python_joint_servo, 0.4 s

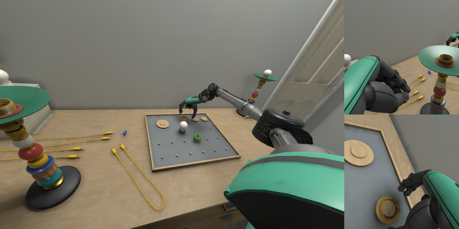R joints 74 75 -62 56 113 -58 -49, 560 -591 63, 1 1 -100, 95 32 2, 67, tips 15 6 124, 24 88 126, 6 88 126, -10 40 66, -21 39 60. L joints 76 47 -24 81 108 -87 -4, 565 209 317, -23 -57 -79, -73 63 -25, 0, tips 14 -43 124, 21 -52 125, 4 -52 125, -12 -51 122, -28 -53 109. Torso joints 163. Base. Head -41 24. Camera 173 -60 472, 58 -60 -55, -64 -76 15
right.servo_j([1.292, 1.315, -1.087, 0.974, 1.968, -1.012, -0.859])
right.gripper.move(0.067)
right.move_thumb(0.015, 0.006, 0.124)
right.move_index(0.024, 0.088, 0.126)
right.move_middle(0.006, 0.088, 0.126)
right.move_ring(-0.010, 0.040, 0.066)
right.move_little(-0.021, 0.039, 0.060)
left.servo_j([1.321, 0.818, -0.427, 1.413, 1.892, -1.523, -0.069])
left.gripper.move(0.000)
left.move_thumb(0.014, -0.043, 0.124)
left.move_index(0.021, -0.052, 0.125)
left.move_middle(0.004, -0.052, 0.125)
left.move_ring(-0.012, -0.051, 0.122)
left.move_little(-0.028, -0.053, 0.109)
torso.move(0.163)
base.move(0.000, 0.000, 0.000)
head.move(-0.714, 0.418)

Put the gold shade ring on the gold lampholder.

right.servo_j([1.234, 1.288, -1.082, 0.952, 2.007, -0.955, -0.891])
right.move_thumb(0.015, 0.005, 0.124)
left.servo_j([1.320, 0.818, -0.426, 1.414, 1.893, -1.523, -0.068])
left.move_thumb(0.015, -0.045, 0.123)
left.move_index(0.022, -0.050, 0.125)
left.move_ring(-0.012, -0.052, 0.122)
